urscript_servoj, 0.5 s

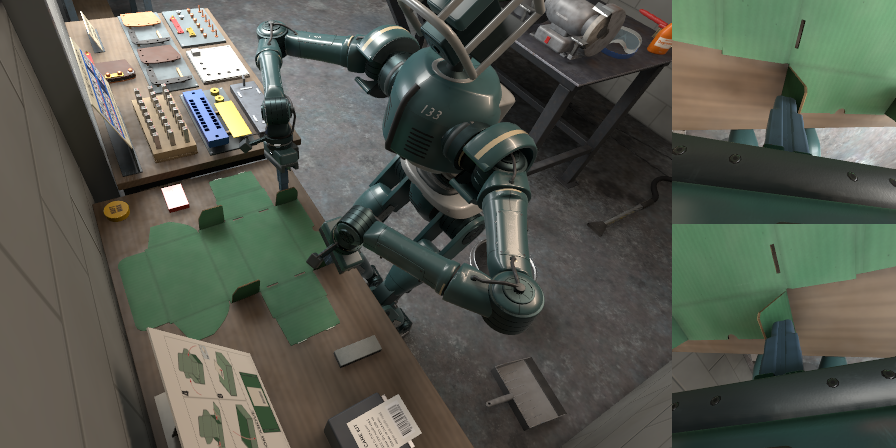R joints 81 49 -90 120 -93 70 -110, 381 -108 838, 1 30 -95, 1 -95 -30, 0. L joints 86 55 -96 122 -89 68 -115, 376 144 838, 0 -30 -95, 1 -95 30, 0. Torso joints 312. Base. Camera 727 595 1647, -39 -51 -77, -87 48 13
servoj([1.4210, 0.8511, -1.5745, 2.1009, -1.6234, 1.2272, -1.9141]) # right
rq_move(255) # right
servoj([1.5002, 0.9673, -1.6681, 2.1256, -1.5551, 1.1804, -1.9990]) # left
rq_move(255) # left
set_torso([0.312])
set_base([0.000, 0.000, 0.0000])

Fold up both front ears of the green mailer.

servoj([1.4169, 0.6189, -1.6350, 2.0132, -1.7241, 1.2806, -1.7503]) # right
servoj([1.4780, 0.7391, -1.7106, 2.0634, -1.6759, 1.2199, -1.8060]) # left
set_base([0.000, 0.000, 0.0001])
